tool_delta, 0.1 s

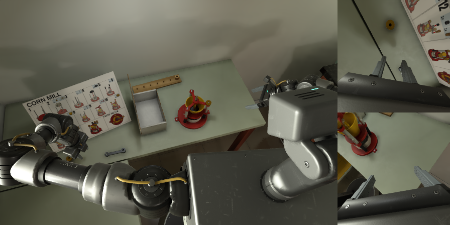R 457 992 658, -56 79 27, 44 0 90, 108. L -379 1031 370, 0 100 0, 34 0 94, 41. Base. Camera 1128, 2 87 50, 100 -2 0

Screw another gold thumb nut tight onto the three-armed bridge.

R500500500 L557482522499501475500 B500500500
